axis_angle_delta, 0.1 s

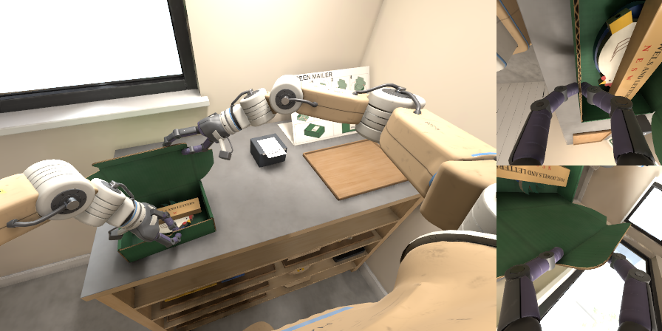R 549 -112 248, 42 77 -47, -23 59 77, 50, tips 0 -31 145, 0 36 147. L 433 -27 66, 3 -41 -91, 98 -15 10, 0, tips 0 7 145, 0 -6 146. Base. Head -32 43. Camera 89 -45 589, 62 -38 -69, -52 -85 0

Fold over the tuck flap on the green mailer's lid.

right position: -0.5 0.0 -1.1; rotation: -0.31 -0.89 0.34 10.3; gripper: 4.9; thumb: 0.0 -0.5 0.1; index: 0.0 -0.5 -0.1
left position: 0.0 0.1 0.0; rotation: 0.49 -0.86 -0.12 0.1; thumb: 0.0 -2.3 -1.5; index: 0.0 3.3 -2.4
base: 0.0 0.0 0.0
